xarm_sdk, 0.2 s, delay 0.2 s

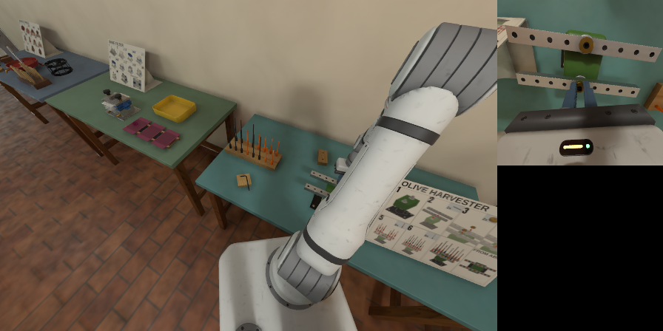R 365 -300 164, 1 -2 -100, 40 92 -1, 12. Base. Camera -2 140 808, 61 -7 -79, -12 -99 0
arm.set_servo_cartesian([365.4, -300.1, 164.4, -179.2, 0.7, 156.4])
arm.set_gripper_position(96)
base.move(0.0, 0.0, 0.0)

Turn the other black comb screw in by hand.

arm.set_servo_cartesian([375.5, -309.8, 165.1, -179.5, 0.4, 156.4])
arm.set_gripper_position(89)
base.move(-0.1, 0.0, 0.0)
